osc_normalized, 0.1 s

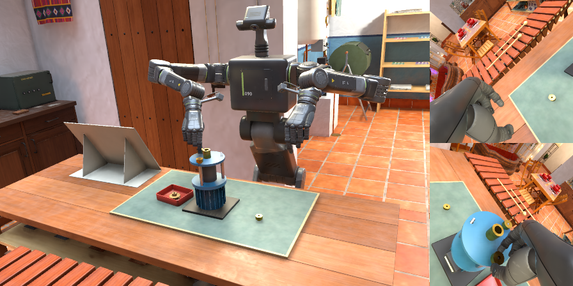R 538 -42 1072, 0 0 -100, 89 46 0, 10, tips 15 28 124, 16 64 125, 6 44 73, -10 41 65, -21 39 58. L 533 312 1114, 0 0 -100, -99 15 0, 21, tips 15 -22 124, 15 -72 125, 7 -43 74, -10 -40 66, -21 -39 59. Base. Camera 1573 611 1519, -82 -47 -33, -47 88 -7

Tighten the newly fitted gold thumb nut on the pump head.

[0.000, 0.000, 0.000, -0.002, 0.001, -0.285, 1.00, 0.000, 0.000, 0.000, 0.000, 0.000, 0.000, 0.000, 0.001, -0.008, 0.000, 0.000, 0.000, 0.003, 0.003, -0.008, 0.000, -0.002, 0.001, 0.000, 0.000, 0.000, 0.56, 0.000, 0.000, 0.000, 0.000, 0.000, 0.000, 0.000, 0.000, 0.000, 0.000, 0.000, 0.000, 0.000, 0.000, 0.000, 0.000, 0.000, 0.000]
